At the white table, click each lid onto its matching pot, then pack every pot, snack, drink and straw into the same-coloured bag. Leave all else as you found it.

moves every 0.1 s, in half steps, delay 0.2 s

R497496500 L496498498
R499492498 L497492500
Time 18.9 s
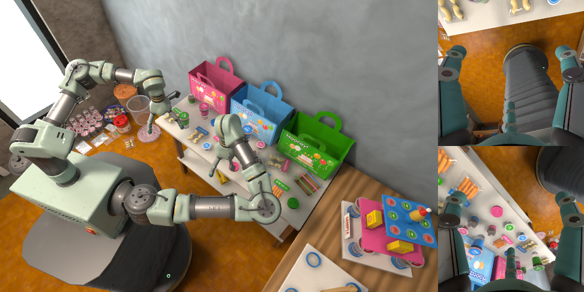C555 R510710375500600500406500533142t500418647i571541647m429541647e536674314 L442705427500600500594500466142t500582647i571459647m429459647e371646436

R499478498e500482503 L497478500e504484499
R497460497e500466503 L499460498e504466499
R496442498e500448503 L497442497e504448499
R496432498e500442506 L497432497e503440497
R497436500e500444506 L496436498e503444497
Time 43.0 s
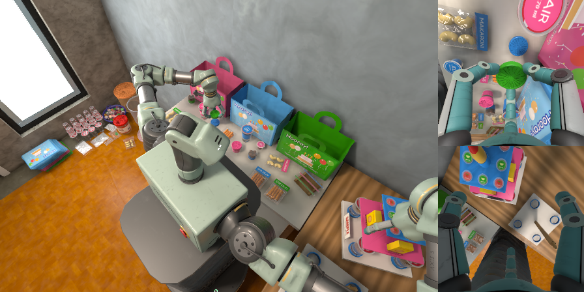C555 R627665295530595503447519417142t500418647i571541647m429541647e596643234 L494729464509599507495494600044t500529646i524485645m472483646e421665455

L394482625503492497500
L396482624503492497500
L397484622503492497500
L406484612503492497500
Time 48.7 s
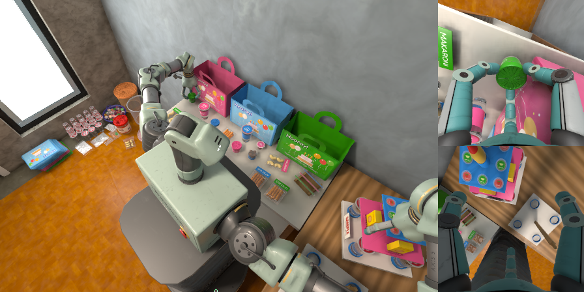C555 R627665295530595503447519417142t500418647i571541647m429541647e596643234 L461747515500600501485499599045t500530646i525486645m472482645e427670456

L496494498t500511501i511494501m492497501
L493462492t500505501i505497501m495498501
L493428480502498499500t500501500i501499500m499500500
L495410446502500499500t500498500
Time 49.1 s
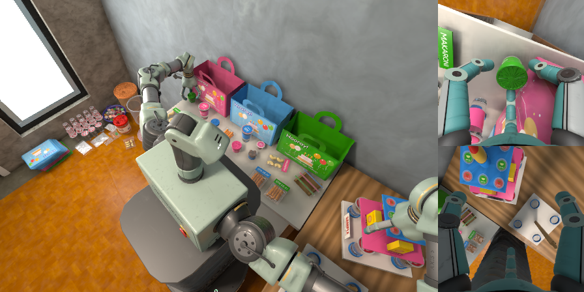C555 R627665295530595503447519417142t500418647i571541647m429541647e596643234 L461747515500600500485500599065t500541647i535480646m465480647e426670456

L502410411502504499500
L529424384499512498500
L561442372499518498500t500501500m500499500
L592462371499524498500
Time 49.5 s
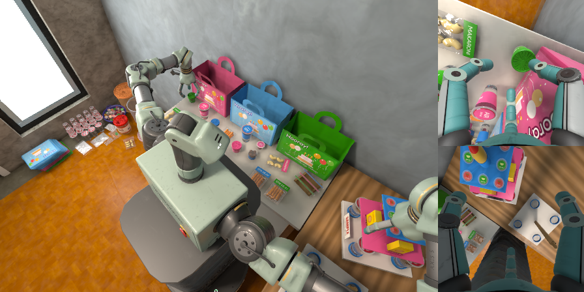C555 R627665295530595503447519417142t500418647i571541647m429541647e596643234 L461733506500600501486499599065t500540647i535480646m465480646e417664453

L611478375500528500500
L621490380500530500500m499500500
L625502385498532501500e570506531
L611526408498530501500
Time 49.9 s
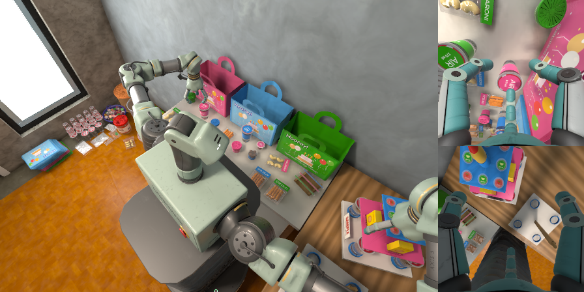C555 R627665295530595503447519417142t500418647i571541647m429541647e596643234 L475727485501600501499499600066t500541647i535480646m465479646e412661451

L592552435498526501500
L563566469497518500500
L539568493499512498500
L518548505499506498500
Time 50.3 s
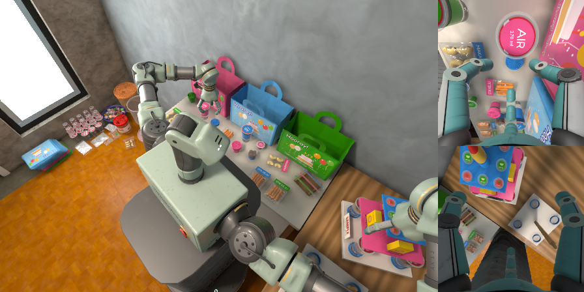C555 R627665295530595503447519417142t500418647i571541647m429541647e596643234 L493732471500600501516499599066t500541647i535480646m464480646e423663456

hold
hold
L499500498
hold
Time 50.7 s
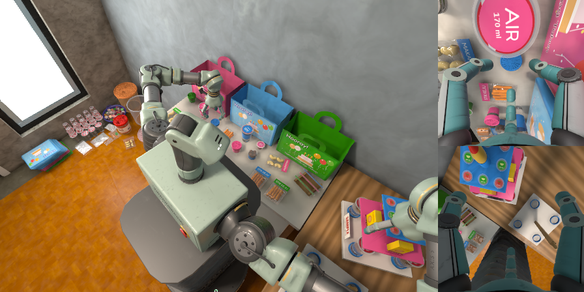C555 R627665295530595503447519417142t500418647i571541647m429541647e596643234 L497740471500600500519500598066t500541647i535480646m464480646e429667457

hold
L499524498
L500548497
L500568497
L500568497
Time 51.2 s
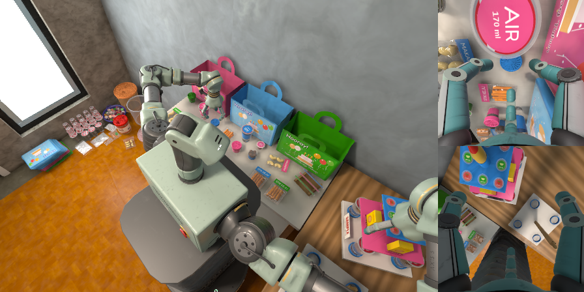C555 R627665295530595503447519417142t500418647i571541647m429541647e596643234 L497742471500600500519500598066t500541647i535480646m464480646e429668457

L499558498
L497542497t500495500i497502500m503502500
L499526498i496502500m504502500
Lt500494500i496502500m504502500
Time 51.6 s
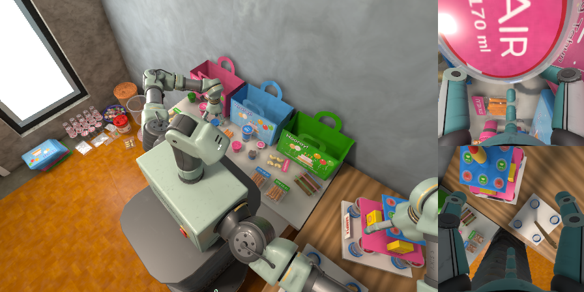C555 R627665295530595503447519417142t500418647i571541647m429541647e596643234 L497753470500600500520500598066t500541647i535480646m465480646e431673457

Lt500494500i496502500m504502500
Lt500494500i496502500m504503500
Lt500494500i496502500m504503500
Lt500494500i496502500m504502500
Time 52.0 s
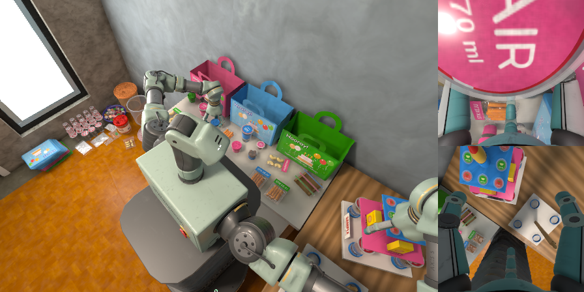C555 R627665295530595503447519417142t500418647i571541647m429541647e596643234 L497756470500600500519500598053t500532647i530482646m469482646e431674457

Lt500497500i496502500m501501500
Lt500494498i494504498m507504498
L496502498t500484493i481512492m520512492
Lt500475488i470518484m531518484
Lt500474487i467519481m533519481
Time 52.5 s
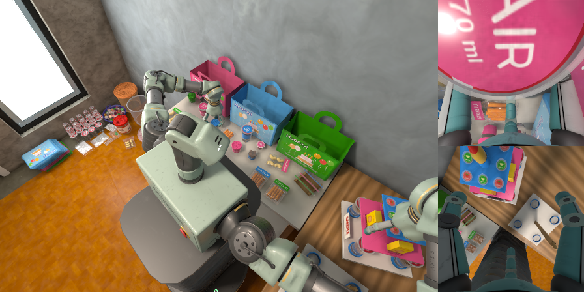C555 R627665295530595503447519417142t500418647i571541647m429541647e596643234 L497756470500600500519500598046t500528646i528484646m472483646e431674457

L497500500t500475488m532519482
Li467518482
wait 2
L502470493
L510440484502500499500
L528416456502500496500
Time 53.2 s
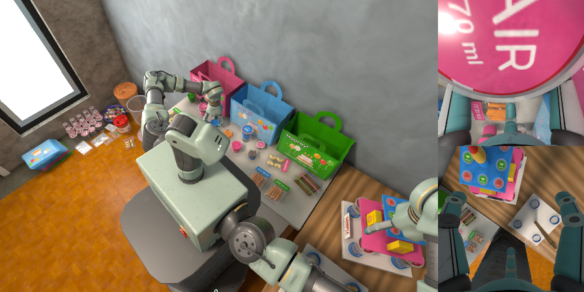C555 R627665295530595503447519417142t500418647i571541647m429541647e596643234 L497756470500600500520500598044t500527646i528484646m472484646e431674457

L549410428503500495500
L567420404502500493500
L579432390502500493500
L583442385502500493500e577492515
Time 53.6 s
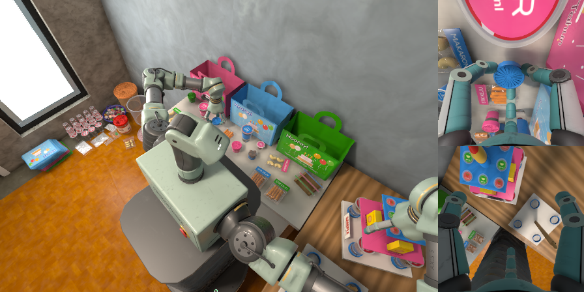C555 R627665295530595503447519417142t500418647i571541647m429541647e596643234 L502743463502600501519498598044t500527646i528484646m472484646e433670458

L586448382503500492500t500476489m533518482
L588452382503500492500
L588454382502500490500
L590458384502502490500
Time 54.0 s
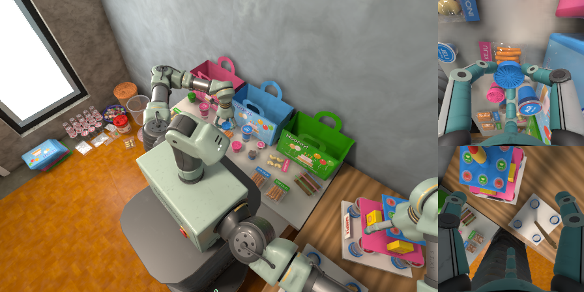C555 R627665295530595503447519417142t500418647i571541647m429541647e596644234 L514735446506600503519496598044t500527646i528484646m472484646e442669459

L588460388502502490500
L580466397502500493500
L571468411502500493500i467517482m533518482
L557474429500500494500
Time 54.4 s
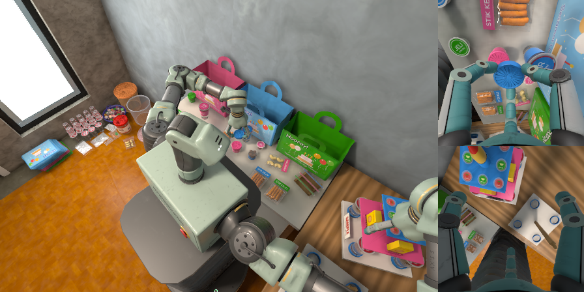C555 R627665295530595503447519417142t500418647i571541647m429541647e596644234 L529728427511599505520493598044t500527646i528484646m473484646e462669459

L543480446500500494500
L525488468
hold
hold
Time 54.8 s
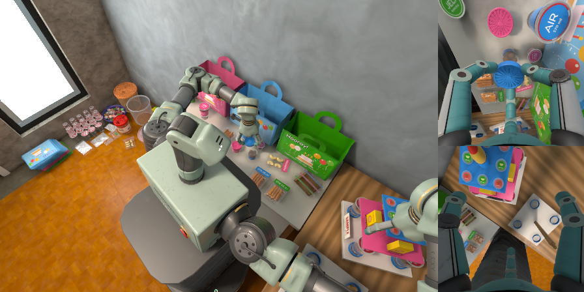C555 R627665295530595503447519417142t500418647i571541647m429541647e596644234 L540724414514599505519492598044t500527646i528484646m473484646e478669456

hold
hold
hold
hold
hold
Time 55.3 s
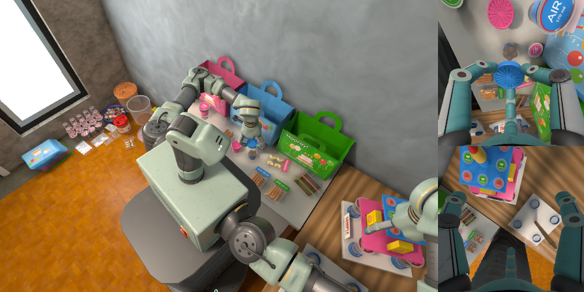C555 R627665295530595503447519417142t500418647i571541647m429541647e596643234 L542723412515599505519492598044t500527646i528484646m473484646e480669455

L496498501i466516481m533517481
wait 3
L497520503
L498542504498500501500
L498562507
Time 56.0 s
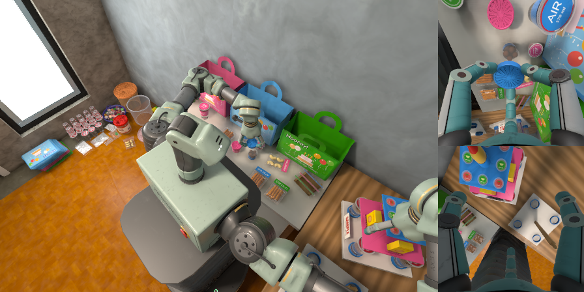C555 R627665295530595503447519417142t500418647i571541647m429541647e596644234 L541723412515599505519492598044t500526646i527483646m472484646e480669455

L498568507
L498562504501500502500
L497554503502500499500
L497544500507500486500
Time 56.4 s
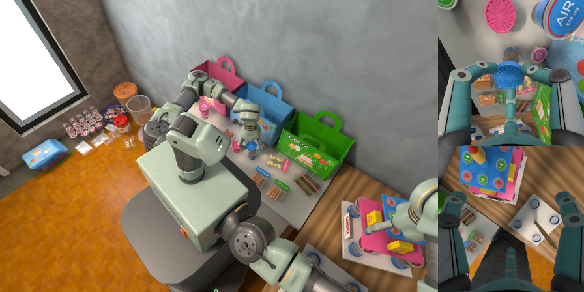C555 R627665295530595503447519417142t500418647i571541647m429541647e596644234 L542732413514599505519493598044t500526646i527483646m472484646e479674455

L496540498509500474500
L496530498509500471500
L497522500507500478500t500477489m534516481
L504512502
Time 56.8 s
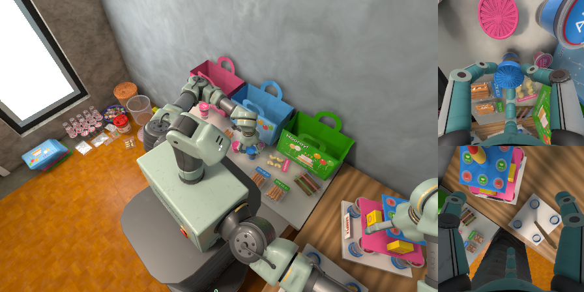C555 R627665295530595503447519417142t500418647i571541647m429541647e596644234 L542740413519598507519489598044t500526646i527483646m472484646e476681454

L508506503502500493500
L512500505
L512498505
L511496504498500501500
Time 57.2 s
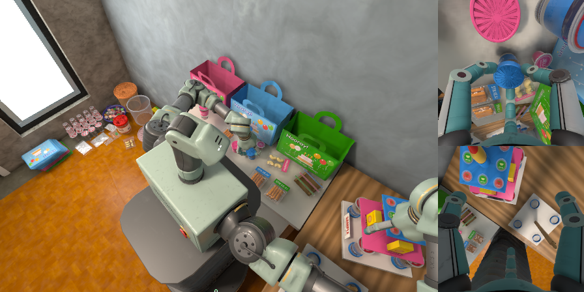C555 R627665295530595503447519417142t500418647i571541647m429541647e596644234 L543744413529595510517485597044t500526645i527483646m473483646e473685454

L510498505500500506500
L510500505496500514500
L510502505491500524500
L508504503490500531500
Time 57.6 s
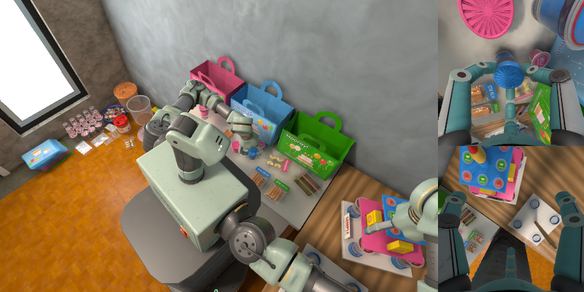C555 R627665295530595503447519417142t500418647i571541647m429541647e596644234 L545744414529595510517485597044t500526645i527483646m473483646e474685454

L508504503488500532500e550476490
L507504502488500532500e549478489
L504504502488500529500
L501506502492500521500
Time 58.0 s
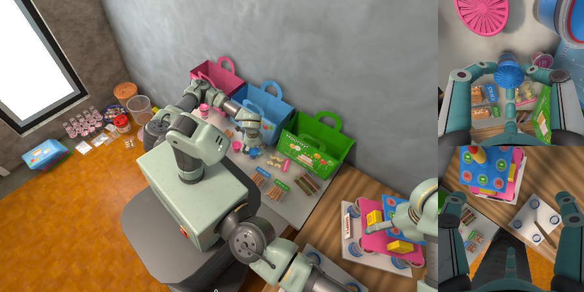C555 R627665295530595503447519417142t500418647i571541647m429541647e596643234 L546745415512599504519493598044t500526645i527483646m473483646e483681452

L498510501
L497514500
L497516500
L496520498
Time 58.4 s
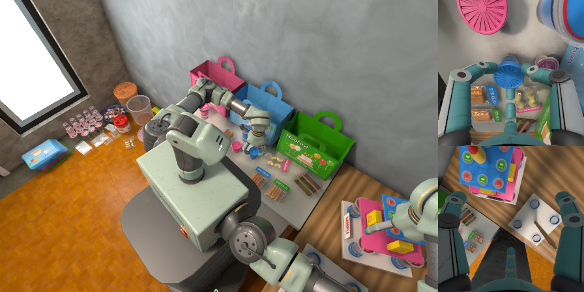C555 R627665295530595503447519417142t500418647i571541647m429541647e596643234 L547746415500600500520500598044t500526645i527483646m473483646e486680451

L496526498
Lt500478490i466516482
Lt500476488i469519483m531519483
hold
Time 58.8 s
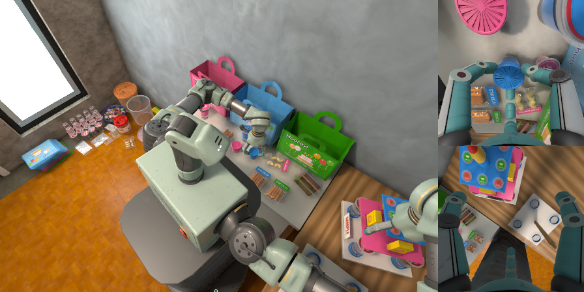C555 R627665295530595503447519417142t500418647i571541647m429541647e596643234 L547747415501600500520500598044t500526645i528483645m473483645e486681450

hold
L494508500t500481492i474515488m525515488
L494494500t500486495i479512492m520512492
L497466503501502502500t500488496i482510494m517510494
L501434504500504500500t500490497i485509496m515509496
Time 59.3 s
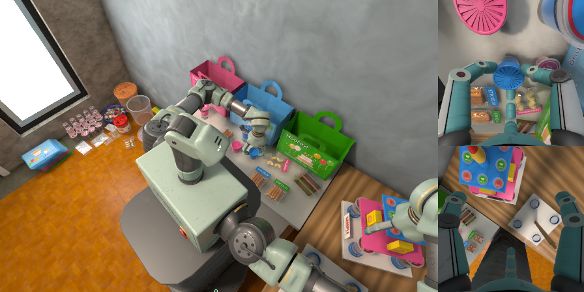C555 R627665295530595503447519417142t500418647i571541647m429541647e596643234 L547747415500600500519500598044t500526645i528484645m473484645e486681450

L512394514502510499500t500491497i487508496m513507496
L520368523502518499500t500495499i492504498m507504498
L530358535502524499500
L538358544500530500500
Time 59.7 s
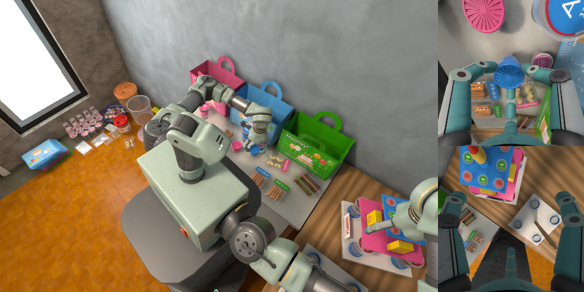C555 R627665295530595503447519417142t500418647i571541647m429541647e596643234 L548739416500600500522500598046t500527646i529484646m472484646e487675452

L545362551500534500500t500494498i492504498
L549366558500538500500
L552372566500542500500
L555378577500544500500
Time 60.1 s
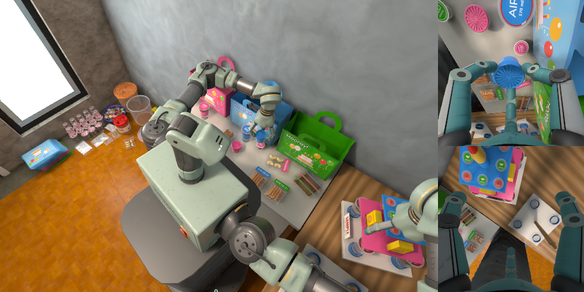C555 R627665295530595503447519417142t500418647i571541647m429541647e596643234 L554716422500600501537499593047t500528646i529484646m471484646e490658452

L552394590500548500500
L546412604500548500500
L534448606500546500500
L524482596500540497500
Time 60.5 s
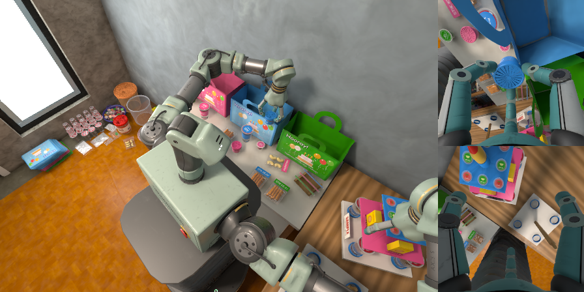C555 R627665295530595503447519417142t500418647i571541647m429541647e596643234 L563696434500600500558500581047t500528646i529483646m471484646e494642448

L511516570502528499500
L503534540502518499500
L498532515
hold
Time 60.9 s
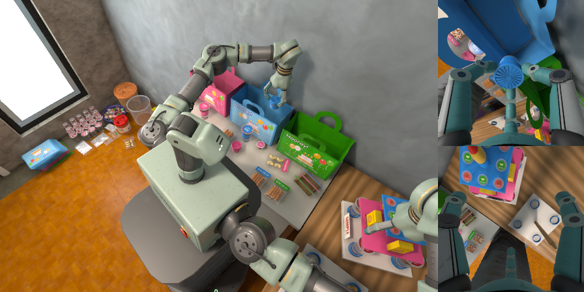C555 R627665295530595503447519417142t500418647i571541647m429541647e596643234 L569691450500600500575500566047t500528646i529483646m471484646e498637445

hold
hold
L497498500
Li493505498
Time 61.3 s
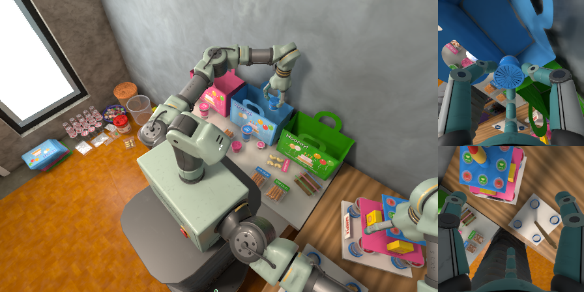C555 R627665295530595503447519417142t500418647i571541647m429541647e596643234 L569695452500600500578500563047t500528646i529483646m471484646e498640446

L497514500
L497542497
L497578497
L497608497
L497628497
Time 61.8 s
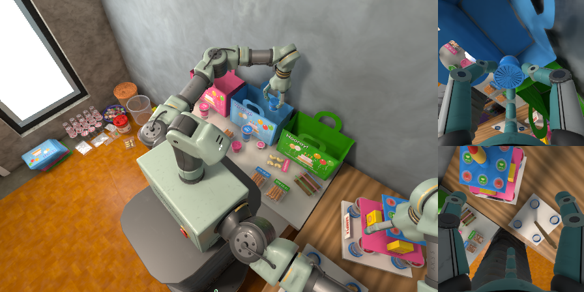C555 R627665295530595503447519417142t500418647i571541647m429541647e596643234 L569698452500600500578500563047t500528646i529484646m472484646e499641446

L496638498
L496638498
L496632498
L496618498
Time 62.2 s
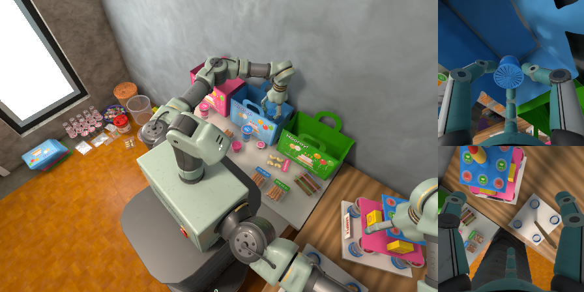C555 R627665295530595503447519417142t500418647i571541647m429541647e596643234 L569720451500600500578500563047t500528646i529484646m472484646e499657447

L496600498
L497578500
L497556500
L497536500t500497499i496502499m503503499
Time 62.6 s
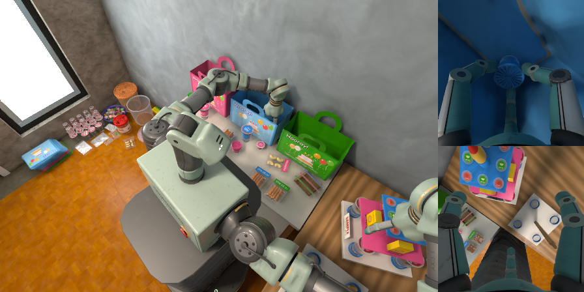C555 R627665295530595503447519417142t500418647i571541647m429541647e596643234 L569738451500600500578500563047t500528646i529484646m472484646e500666446

L497520500t500499500i499500500m501500500
Lt500502500i501499500m499499500
Lt500503500i503499500m498498500
Lt500504500i503499500m497498500
